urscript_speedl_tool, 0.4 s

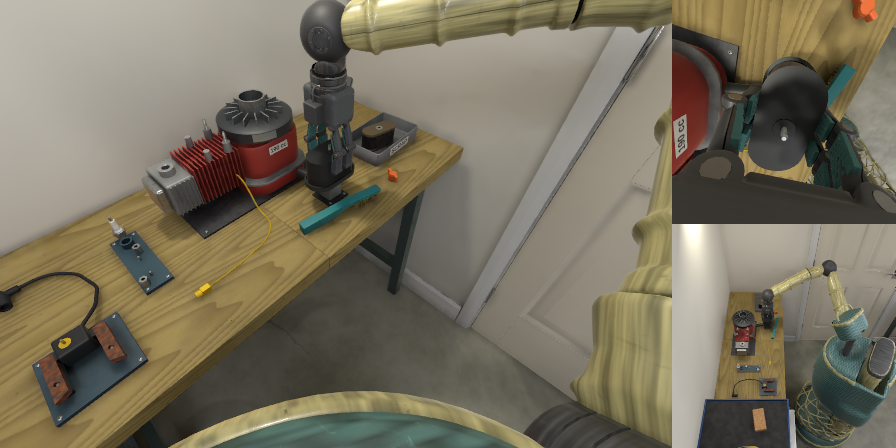R -13 395 572, 0 100 0, 72 0 -69, 57. Base. Camera 502, 0 72 69, 100 0 0

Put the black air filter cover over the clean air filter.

speedl(in_tool([0.000, 0.001, 0.001, 0.00, 0.00, 0.00]), a=5)
rq_move(132)
set_base([0.000, 0.000, 0.000])
